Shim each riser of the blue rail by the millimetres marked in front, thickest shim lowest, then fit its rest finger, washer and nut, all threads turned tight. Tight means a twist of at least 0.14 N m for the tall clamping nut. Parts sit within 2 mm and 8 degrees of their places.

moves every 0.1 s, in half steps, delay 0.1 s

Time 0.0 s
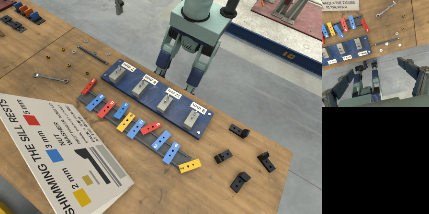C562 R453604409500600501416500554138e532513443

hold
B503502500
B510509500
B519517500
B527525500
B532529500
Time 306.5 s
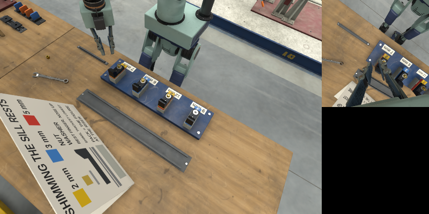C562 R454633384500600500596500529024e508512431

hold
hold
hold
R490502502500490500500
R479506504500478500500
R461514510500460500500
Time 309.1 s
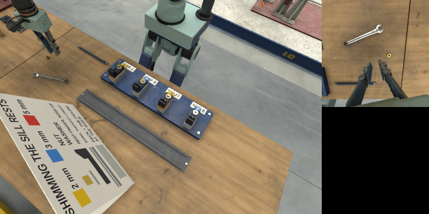C562 R383657401501600501402500518024e452543430

R444522513499440502500
R459518509499456502500
R476512505500474500500
R490506502499488502500
R497502501
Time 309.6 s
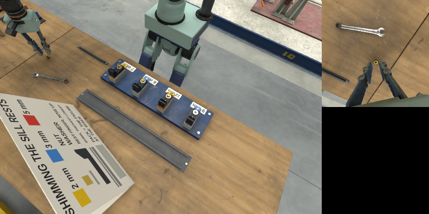C562 R372662404501600500403501477024e445552433

hold
hold
hold
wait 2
R501510498503504499500
R501520498503508499500
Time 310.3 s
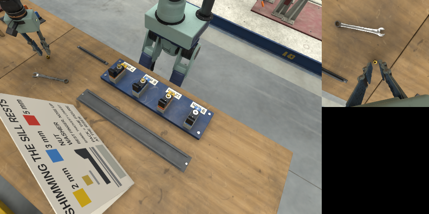C562 R372662404500600500403500477024e445552433

R501526498
R502526501500504500500
R502522501
R500520500
R500514500
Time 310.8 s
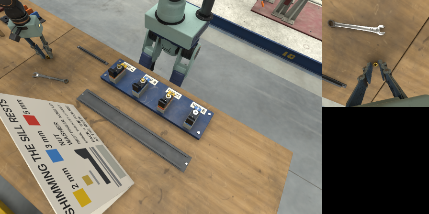C562 R372669404501600501402501481024e443555432

R500508500
hold
R500506500500500500490
R500506500500500500490
R500506500500500500490
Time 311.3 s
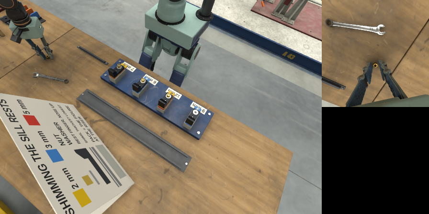C562 R373669404500600501402501481020e443555432

R498506499500500500490
hold
hold
hold
R500504500502500501496
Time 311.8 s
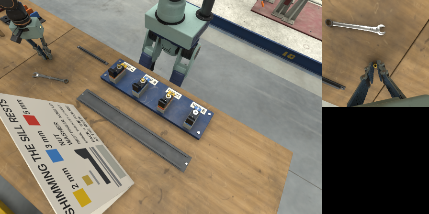C562 R372670404501600501402501481013e443555432

hold
hold
R499494502
R503482499500498500500
R516460494500492500500
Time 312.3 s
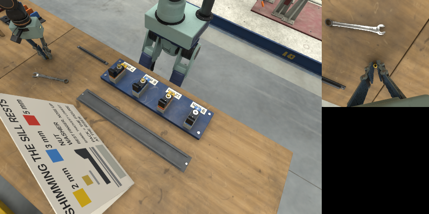C562 R372668404500600501402500480012e444554432

R535444484500484500500
R564444471500472500500
R591456460501462498500
R604462455501456498500e552438507
R609466453500452496500
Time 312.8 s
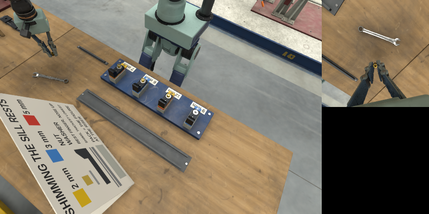C562 R391655395499600501411500454012e456538433

R611468454500450496500
R612470450501450498500
R613468448501450498500
R612468452501452498500
R610468451501452498500
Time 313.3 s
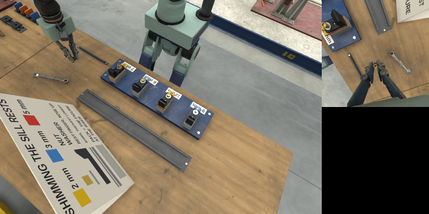C562 R421646382499600501442500419012e472524433

R612470450499450497500
R611472449500452496500
R610476451502452496500
R613486448501450498500
R615494449501450498500
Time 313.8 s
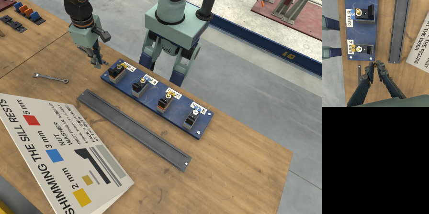C562 R455639367500600501489501401012e486518431

R614498451499452497500
R615500449499452497500
R613500448498452499500
R615500449501452498500
R615500449499450497500
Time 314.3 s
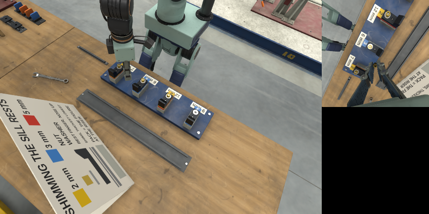C562 R483639355500600501530501405012e491517425

R613500448499450497500
R615500449498452499500
R615500449498452499500
R615502449499450497500
R615502449499450497500
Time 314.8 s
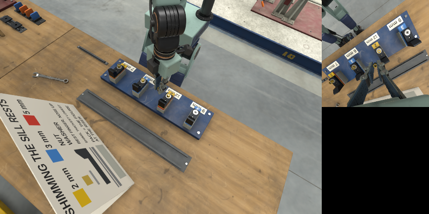C562 R514639341500600501570501428012e493522412

R616504447498452499500
R612508450498454499500
R599516455500458500500
R581524463498464499500
R553524477498476499500
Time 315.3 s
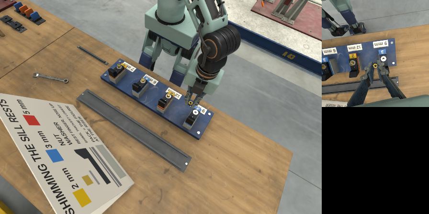C562 R542643328499600501593501462012e499532393

R526520489499488497500
R506510496
R500504500
hold
R500500500
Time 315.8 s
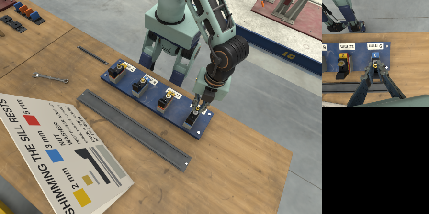C562 R546645327501600501594500467012e500534390

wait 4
R500502500
R499504497
R499508497
R500510500497500501500
R500510500
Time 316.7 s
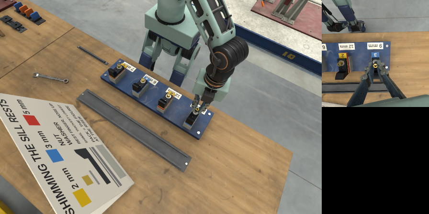C562 R546647326501600501594500467012e500535389

R500508500
R500510500
R500510500
R500506500
hold
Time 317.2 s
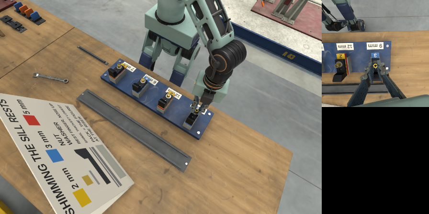C562 R546649326500600500594500467013e500535389

hold
R498502499500550500500
R498502499501600498500
R498502499500620500500
R498502499500620500500
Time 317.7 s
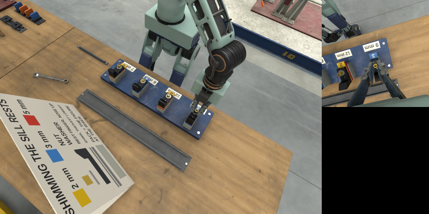C562 R546649326501600500569499428012e505533390

R498502499500620500500
R497502501500618500500
R497502501500620500500
R497502501500622500500
R497502501501620498500
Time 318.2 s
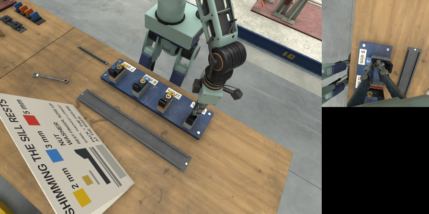C562 R546649326500600500465500406012e515529393

R497502501501620498500
R499502502500620500500
R499502502502622501500
R499502502501620498500
R499502502501620498500
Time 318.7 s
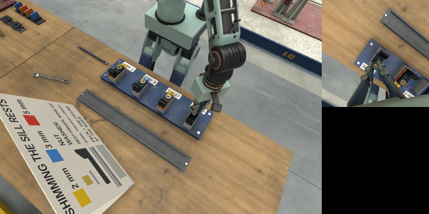C562 R545649326500600500400500492012e524527395

R499502502501620498500
R499502502503622499500
R499502502501622498500
R499502502501620498500
R500502500501620498500
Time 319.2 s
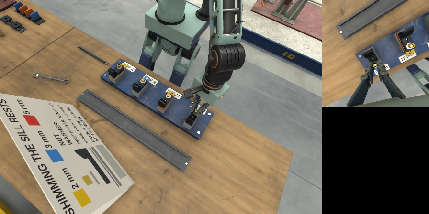C562 R545649326501600499450501587012e532526397

R500502500503618499500
R500500500502618501500
R500500500500620500500
R500500500500620500500
R500500500501612498500
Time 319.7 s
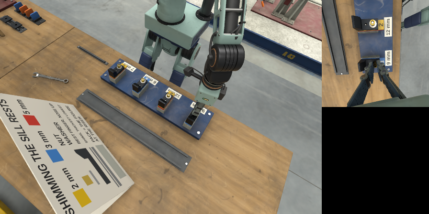C562 R545650327500600499556500583012e541527399

R500500500500570500500
R500500500502524501510
hold
R500500500500500500500
hold
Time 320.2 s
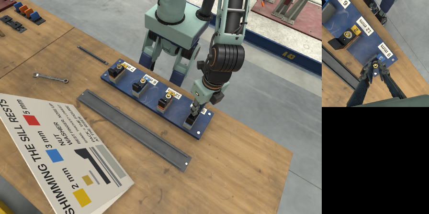C562 R545650327500600500585500552023e543528399

R500500500500492500500
R500500500500452500500
R500500500500408500500
R498498499497388501500
R501498498497384501500
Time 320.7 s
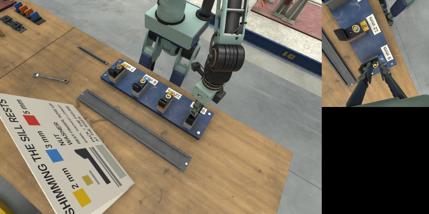C562 R545650327500600500554500584023e539527398

R500500500500384500500
R500500500500384500500
R500500500499382502500
R500498500499384502500
R500498500499384502500
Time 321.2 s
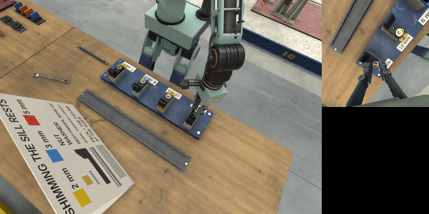C562 R545649327500600500449500586023e531526397

R500500500500384500500
R500500500500384500500
R500500500500384500500
R499498502499384502500
R499498502499382502500
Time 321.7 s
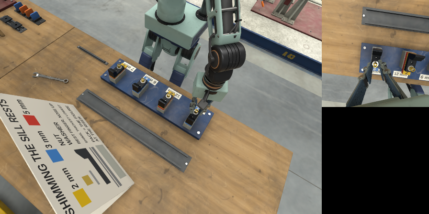C562 R545649326501600500400501496023e522527395

R500500500501384503500
R500500500502384501500
R501500498500384500500
R500500500500384500500e461510490
R500500500499382502500
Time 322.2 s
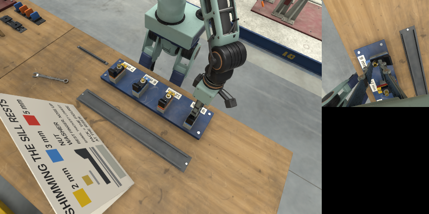C562 R545649326500600500458500409023e514529393

R498498499499384502500
R500498500500384500500
R500500500502386501500
R500500500500384500500
R500500500500392500500
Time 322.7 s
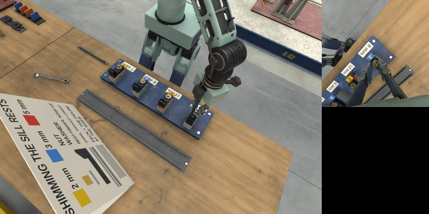C562 R545648326500600500561500421023e504533390

R500500500500434500500
R500500500500476500500
hold
hold
R500500500500502500486
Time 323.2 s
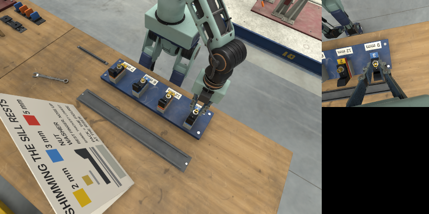C562 R546648326500600500588499452023e501534390

hold
R500500500500500500500
hold
hold
hold
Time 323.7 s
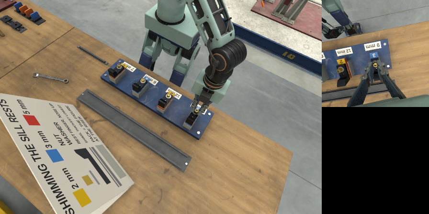C562 R546648326501600500588499452013e501534390

R498500499500508500500
R498500499500548500500
R500500500500592500500
R500500500500614500500
R500500500500618500500
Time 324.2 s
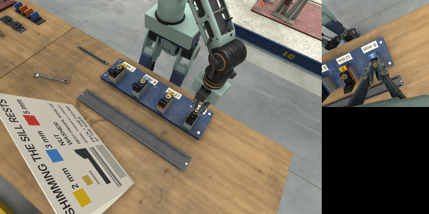C562 R546648326501600500557499418012e507531391

R497500501500616500500
R497500501500616500500
R497500501501616498500
R500500500501616498500
R500500500500616500500
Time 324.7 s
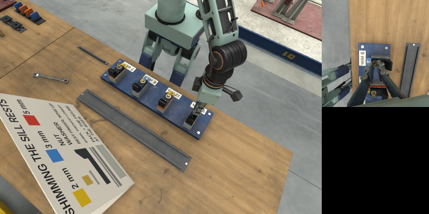C562 R546648326501600500453500412012e516528394

R500500500502616501500
R499500502501616498500
R499500502500616500500
R500500500500614500500
R500500500501616498500
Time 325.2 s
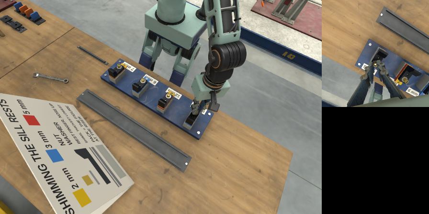C562 R545648326500600499400500500012e524526396

R500500500501616498500
R500500500501616498500
R500500500501616498500
R500500500501616498500
R500500500500616500500
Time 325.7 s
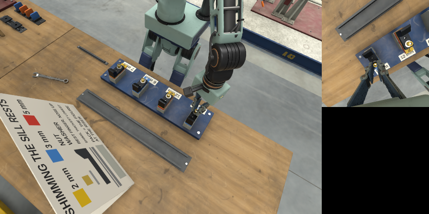C562 R545649326501600500454501589012e532526397

R500500500502616501500
R500500500501616498500
R500500500501616498500
R500500500501616498500
R500500500502608501500
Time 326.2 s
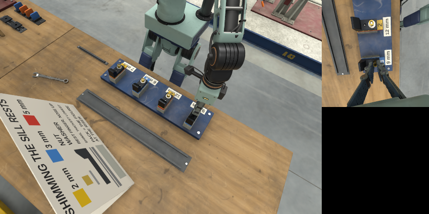C562 R545649327501600500557500582012e540527399

R500500500502568501500
R500500500500524500510
hold
hold
R500500500
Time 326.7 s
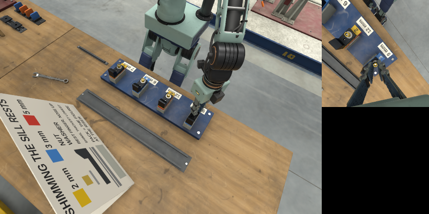C562 R545649327500600500586500551023e543527399

R500500500500490500500
R500500500500450500500
R500500500499408502500
R498500499499388502500
R500500500499386502500
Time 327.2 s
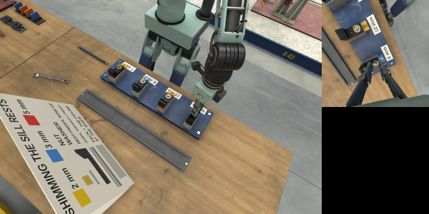C562 R545649326500600500553500585023e538527398

R500500500500384500500
R500500500500382500500
R500500500500384500500
R500500500499384502500
R500500500499384502500
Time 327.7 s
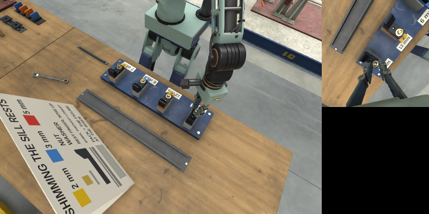C562 R545649327500600500450500587023e531526397

R500500500500382500500
R500500500500384500500
R500500500500384500500
R499500502499384502500
R500500500499384502500
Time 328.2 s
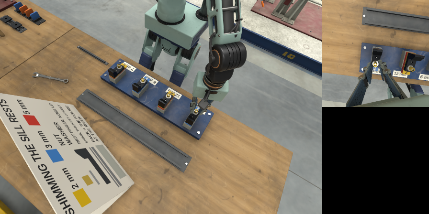C562 R545648326500600500400500496023e522527395

R500500500500384500500
R500502500500384500500
R498500499499384502500
R500500500499384502500
R500500500502384501500e460514487
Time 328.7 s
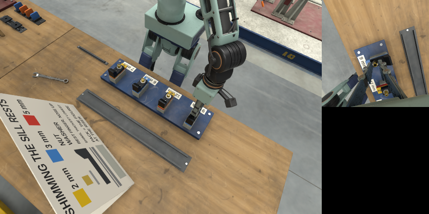C562 R546648326500600499468499405023e514529393

R500502500502384501500
R500500500500384500500
R500500500499384502500
R500500500499386502500
R500502500500394500500
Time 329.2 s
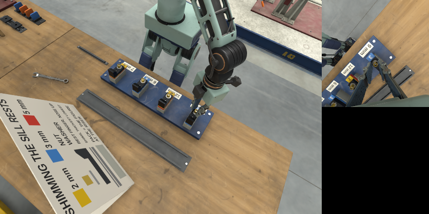C562 R546648326500600500569500428023e504533390

R500500500500432500500
hold
hold
hold
R500502500500500500486
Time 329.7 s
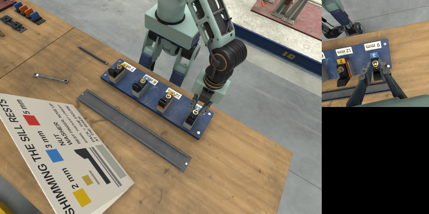C562 R546648326500600499588500452023e502534389

hold
R500500500
hold
hold
hold
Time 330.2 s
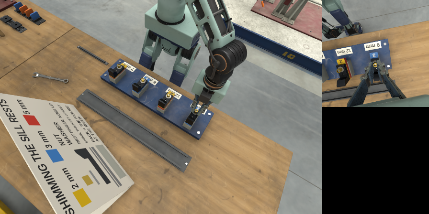C562 R546648326500600499588500452013e502534389

R499500502500508500500
R499500502501548498500
R499500502501592498500
R499500502500612500500
R500500500500618500500
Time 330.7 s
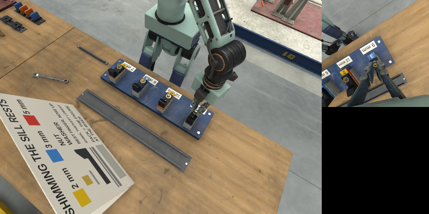C562 R546649326501600499548499412012e506531391

R500500500500616500500
R500500500500614500500
R500500500501616498500
R500498500501618498500
R500498500501618498500
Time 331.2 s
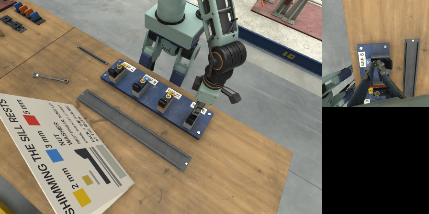C562 R546649326501600500444500417012e516528393

R500498500500616500500
R500498500500616500500
R500498500501616498500
R500498500501616498500
R500498500501616498500
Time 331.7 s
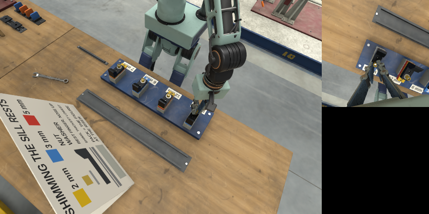C562 R545649327500600500401500511012e524527395

R500498500500616500500
R498498499500616500500
R498498499501618498500
R498498499501616498500
R498498499500616500500
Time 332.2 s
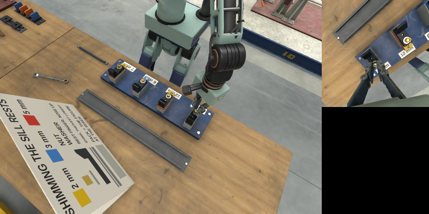C562 R545649327501600500464500593012e532526397

R500498500500616500500
R498498499500616500500
R498498499500616500500
R498498499501618498500
R498498499503608499500
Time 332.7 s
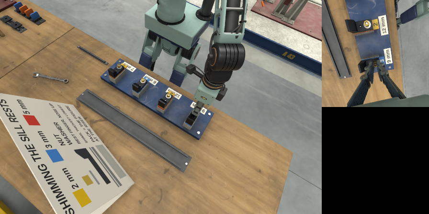C562 R545649327501600500566500575012e540527399

R500498500502568501500
R500498500499524502510
hold
hold
hold
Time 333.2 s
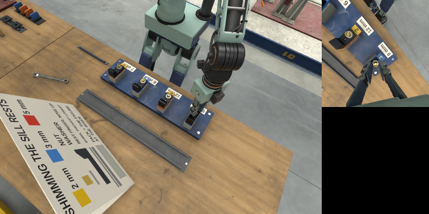C562 R545649326500600499585500552023e543527399

R500502500500492500500
R499502502500452500500
R499500502500408500500
R500498500499388502500
R500500500499384502500
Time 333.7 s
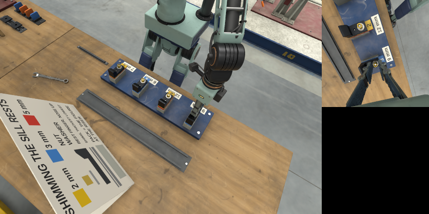C562 R545649327500600500544500590023e538527398

R500500500499384502500
R498500499500382500500
R500500500500384500500
R500500500500384500500
R500500500499384502500
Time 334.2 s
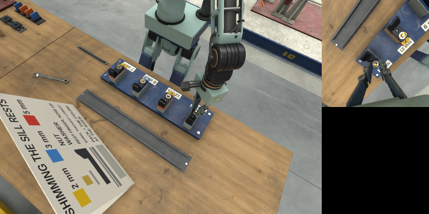C562 R545649326500600500440500580023e530526397

R500500500499384502500
R502500501500384500500
R500500500500386500500
R498500499499384502500
R500502500499382502500
